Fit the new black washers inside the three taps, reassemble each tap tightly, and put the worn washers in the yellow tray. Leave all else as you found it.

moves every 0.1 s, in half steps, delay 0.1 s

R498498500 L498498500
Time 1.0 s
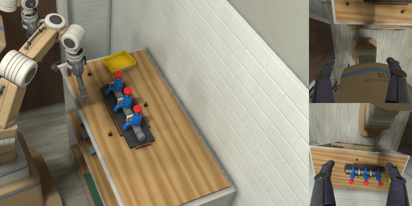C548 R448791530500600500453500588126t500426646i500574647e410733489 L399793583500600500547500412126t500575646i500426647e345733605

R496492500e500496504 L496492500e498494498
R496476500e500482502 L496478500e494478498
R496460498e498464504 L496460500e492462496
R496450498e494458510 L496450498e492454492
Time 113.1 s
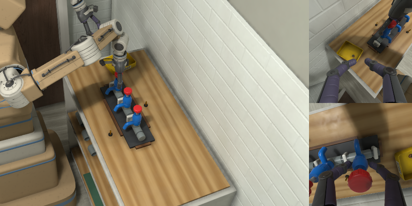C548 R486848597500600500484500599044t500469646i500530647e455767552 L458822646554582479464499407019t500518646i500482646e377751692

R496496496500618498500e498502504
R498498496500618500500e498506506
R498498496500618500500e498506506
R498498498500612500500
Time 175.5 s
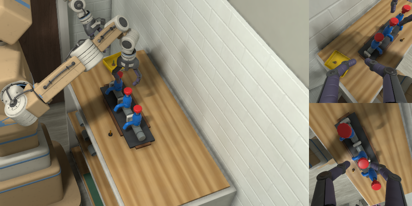C548 R497826572500600500599500490051t500466646i500533646e457756534 L470822621554582480465500406019t500518646i500482646e389753672

B500446500
B500455500
B500467500
B500480500
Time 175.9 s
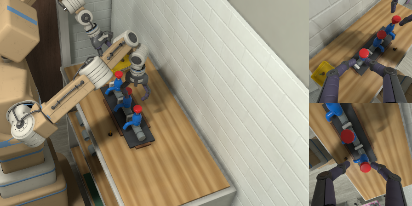C548 R506826552500600500599500490051t500466646i500533646e467756514 L479822601554582480465500406019t500518646i500482646e398754651

hold
hold
hold
hold
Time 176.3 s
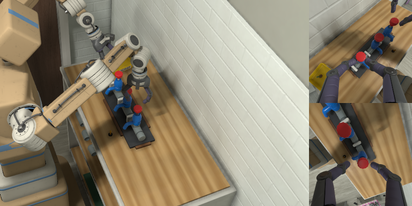C548 R507826550500600500599500490051t500466646i500533646e469756509 L480822599554582480465500406019t500518646i500482646e400754647

hold
hold
hold
hold
hold
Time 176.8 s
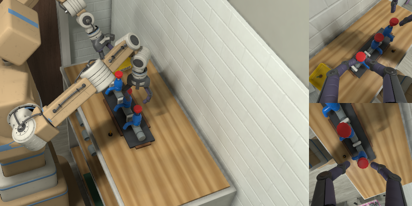C548 R507826550500600500599500490051t500466646i500533646e469756509 L480822599554582480465500406019t500518646i500482646e400754646

hold
R500506490
R504516484
R506536478
R504554478500498500500
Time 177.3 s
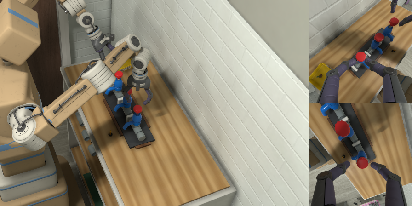C548 R508828549500600500599500490051t500466646i500533646e470756507 L480822599554582480465500406019t500518646i500482646e400754646

R502566484
R500566494
R496558498
R496546498502500500500
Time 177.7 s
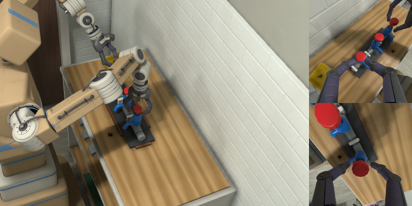C548 R509841546500600500600500490051t500466646i500533646e477763503 L480822599554582480465500406019t500518646i500482646e400754646

R496530496
R498516496
R498506496
hold
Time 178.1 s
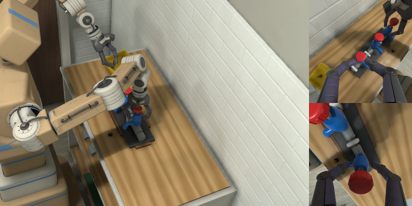C548 R509849546500600500600500490051t500466646i500533646e480769501 L480822599554582480465500406019t500518646i500482646e400754646

R496498498
hold
Rt500506500i500494500
Rt500512500i500488500
Rt500512500i500488500
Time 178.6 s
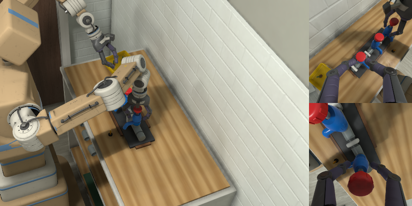C548 R509849546500600500600500490045t500469646i500531647e480769501 L480822599554582480465500406019t500518646i500482646e400754646

Rt500504499i500493498
Rt500516494i500475490
Rt500530486i500457476
R496498496500496500500t500537479i500449466
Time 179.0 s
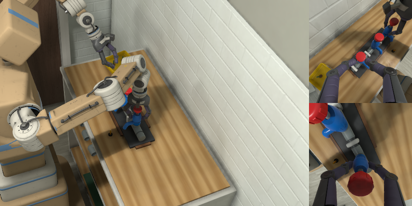C548 R509849546500600500600500490033t500475645i500525646e480769501 L480822599554582480465500406019t500518646i500482646e400754646

R496496496500480500500t500536480i500450467
R498496496500460500500t500537480i500448467
R498496498500428500500i500448466
R498496498500398500500
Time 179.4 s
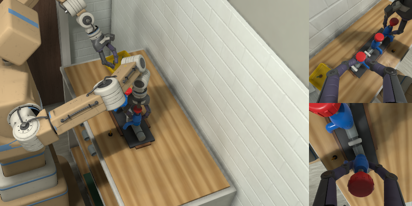C548 R509850546500600500599500511031t500477645i500524646e480769501 L480822599554582480465500406019t500518646i500482646e400754646

R498496498500384500500
R498496498500382500500
R498496498502384500500
R498496498502384502500
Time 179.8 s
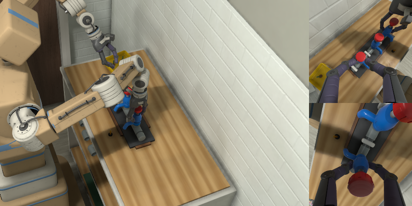C548 R509850546500600500559500581031t500477645i500524645e478765502 L480822599554582480465500406019t500518646i500482646e400754646

R498496498500382500500e494496508
R498496498500382500500
R496496498500384500500e498504506
R496496498500384500500
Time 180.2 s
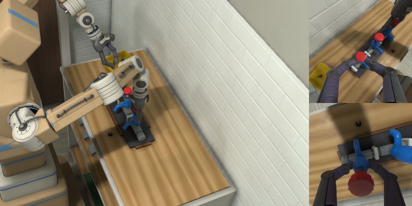C548 R509849546499600500477500597031t500477645i500524646e477763502 L480822599554582480465500406019t500518646i500482646e400754646

R496496498500382500500e498506508
R496496500500384500500
R496496498500382500500e498506508
R496496498500382500500e500510506
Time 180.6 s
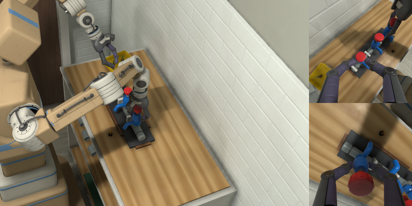C548 R509849546500600500411500546031t500477645i500524646e477762502 L480822599554582480465500406019t500518646i500482646e400754646

R496496498500386500500
R494496498500382500500e498502504
R494496498500382500500e500506504
R496496498500382500500e500508506
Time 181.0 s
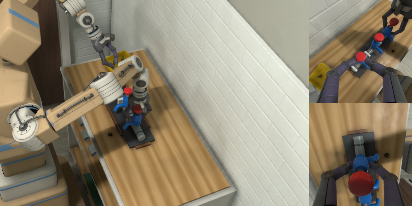C548 R509849546500600500407500463031t500477645i500524645e477762502 L480822599554582480465500406019t500518646i500482646e400754646

R496496498500386500500e498504506
R496496496500382500500e500504502
R496496496500384500500
R496496496500386500500e498502506
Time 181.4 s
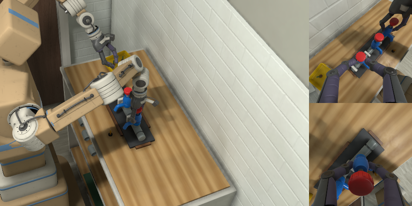C548 R509849547500600500467500406031t500477645i500524645e477762502 L480822599554582480465500406019t500518646i500482646e400754647

R496496496500386500500e502510504
R496496496500384502500e502510502
R496496496500382502500
R496496496500384500500e496494502
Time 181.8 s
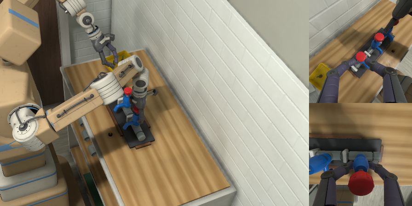C548 R509849547500600500549500413031t500477645i500524646e477762502 L480822599554582480465500406019t500518646i500482646e400754646

R496496496502382500500
R498496496500386500500
R498496496500390500500
R496496498500404500500
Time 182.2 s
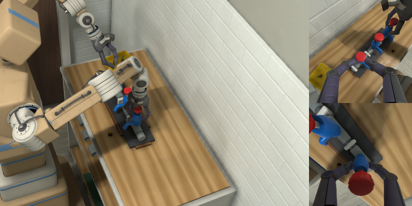C548 R509849546500600500598500479031t500477645i500524646e476759502 L480822599554582480465500406019t500518646i500482646e400754646

R496496496502440500500
hold
hold
hold
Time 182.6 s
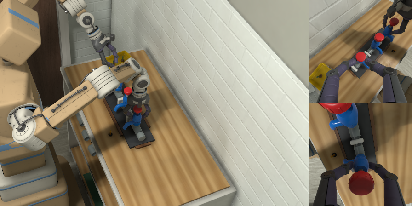C548 R509849546500600501599499515031t500477645i500524646e473755502 L480822599554582480465500406019t500518646i500482646e400754646

Rt500520493i500470488
Rt500500499i500499500
R498498498498504500500t500498500i500502500
R500498498498508500500t500496500i500503500
R498498498500520502500
R498498500502538500500
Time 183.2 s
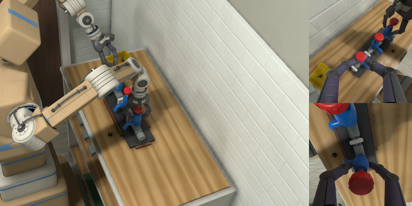C548 R509849546500600500599500511038t500473645i500528646e473756503 L480822599554582480465500406019t500518646i500482646e400754646

R500498498500572500500
R498498498500602500500
R498498498500618500500t500499500e516532500
R498496498500620500500t500498501i500501500e518542502
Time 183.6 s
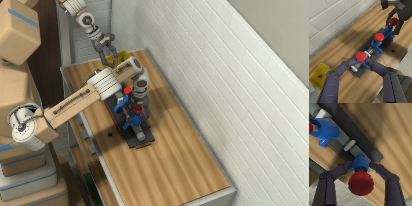C548 R509849547500600500593500464039t500473645i500528646e475758502 L480822599554582480465500406019t500518646i500482646e400754646

R498498496500620500500t500498501
R496498496498620500500
R496498498498620500500t500499500
R496498498500620498500t500499500i500501500e500512508
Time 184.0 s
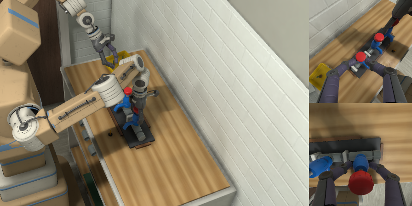C548 R509849547500600500520500402042t500470646i500529646e478765502 L480822599554582480465500406019t500518646i500482646e400754646

R498498496500618498500
R498496496500620500500e496502508
R496498498500620500500e494502512
R496498498500620500500e496502508
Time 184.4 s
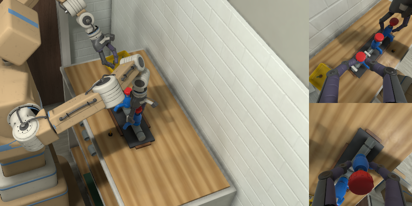C548 R509849547500600500447500415044t500470646i500530646e479766502 L480822599554582480465500406019t500518646i500482646e400754646

R496498496500622500500e498504506
R498498496500620500500e496502508
R498498498500620500500e496502508
R498498498500622500500
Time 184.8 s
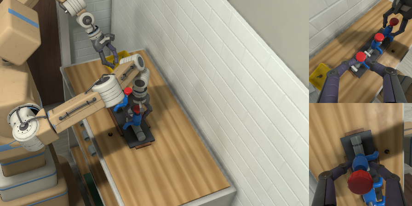C548 R509849547500600500400500498044t500470646i500530646e478766502 L480822599554582480465500406019t500518646i500482646e400754646

R498496496500622500500e500510506
R496498496500620500500e498502504
R496498496500618500500e498504506
R498498496500620500500e498504506
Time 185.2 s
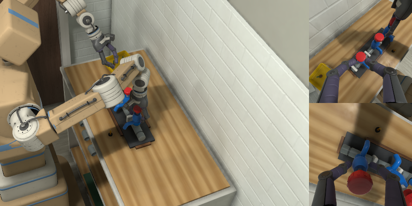C548 R509849547500600500435500576044t500470646i500530646e478766502 L480822599554582480465500406019t500518646i500482646e400754646

R498498496500620500500e498504506
R496498498500618500500e498502504
R496498498500620498500e498500504
R498496496500620498500e498502506
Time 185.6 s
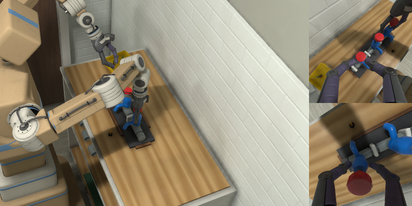C548 R509849547499600500517500598044t500470646i500530646e479766502 L480822599554582480465500406019t500518646i500482646e400754646

R498496496500622500500e500506504
R498498496500620500500
R498498498500612500500e500508504
R496500498500600500500
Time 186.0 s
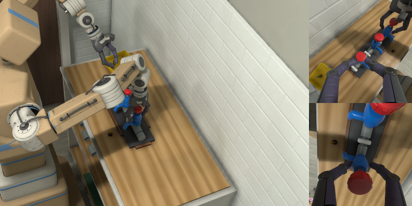C548 R509849547500600500587500549044t500470646i500530646e479767502 L480822599554582480465500406019t500518646i500482646e400754646

R496498496500560500500
R496498496500524500500
hold
hold
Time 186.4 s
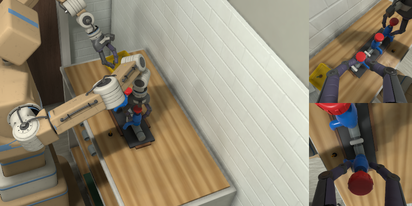C548 R509849547500600500599500515044t500470646i500530646e479768502 L480822599554582480465500406019t500518646i500482646e400754646

hold
hold
R498496498
hold
R498496498
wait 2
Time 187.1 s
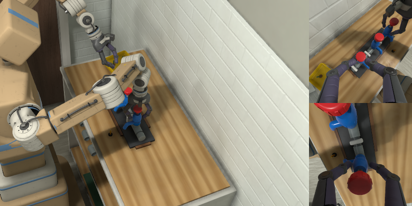C548 R509849547500600500599500515044t500470646i500530646e479768503 L480822599554582480465500406019t500518646i500482646e400754646

R496498496t500504500i500496500
R496498494
R498498494502498500500t500504500i500496500
R498498496t500504500i500496500
R498498496500498500500t500507498i500490497
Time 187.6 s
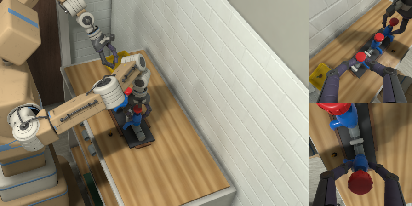C548 R509849547500600500599500515038t500473646i500527646e479768502 L480822599554582480465500406019t500518646i500482646e400754646

R498498496500494500500t500522492i500469487
R498498496500468500500t500535483i500453472
R498496496500438498500t500536481i500451470
R496496498500410498500t500537481e490482506
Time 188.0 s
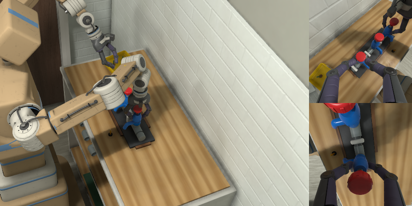C548 R509849546499600500597500526032t500475645i500523645e479768502 L480822599554582480465500406019t500518646i500482646e400754646

R498496496500390500500t500534483i500454473
R498496496500382500500t500533484i500455474
R498496498500382500500i500456475
R498496498500382500500t500532485i500457476e496500508
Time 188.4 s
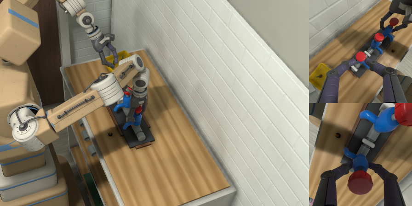C548 R509849546500600500554500584031t500476645i500523645e478763502 L480822599554582480465500406019t500518646i500482646e400754646

R498496498500382500500
R498496498500382500500e498504506
R498496498500384500500e500510506
R498496498500380502500
